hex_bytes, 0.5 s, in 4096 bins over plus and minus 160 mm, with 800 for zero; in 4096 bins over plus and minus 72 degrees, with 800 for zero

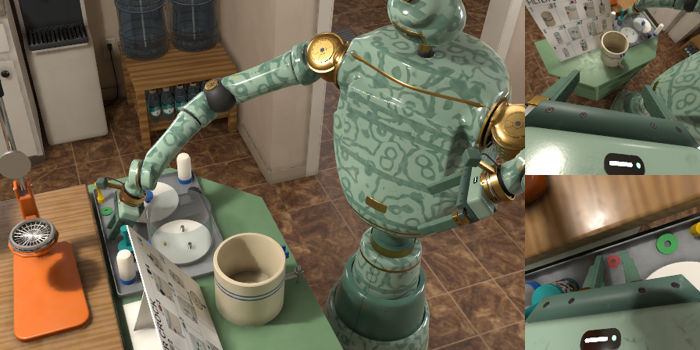R -390 1246 1234, -49 86 -11, -24 -1 97, 31. L 332 825 886, -71 66 25, 33 0 94, 110. Base. Camera 1266, 1 65 76, 100 -2 0

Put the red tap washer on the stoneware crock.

8257FF7C5800800800FF2800800800800800800000800800800
